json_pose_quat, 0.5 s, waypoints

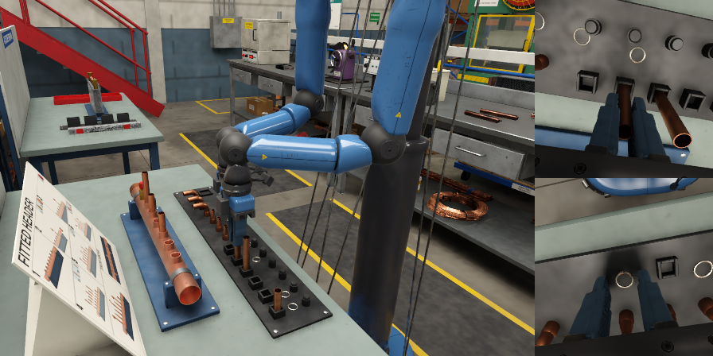R 356 -116 19, 0 0 -100, -10 100 0, 32. L 403 98 67, 0 0 -100, -10 100 0, 15. Base. Camera 647 860 555, -36 -85 -38, -93 38 2
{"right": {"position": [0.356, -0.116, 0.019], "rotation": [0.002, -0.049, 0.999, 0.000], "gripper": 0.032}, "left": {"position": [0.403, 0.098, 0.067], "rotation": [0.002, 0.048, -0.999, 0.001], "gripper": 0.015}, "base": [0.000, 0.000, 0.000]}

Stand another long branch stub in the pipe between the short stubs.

{"left": {"position": [0.403, 0.097, 0.081], "gripper": 0.000}}
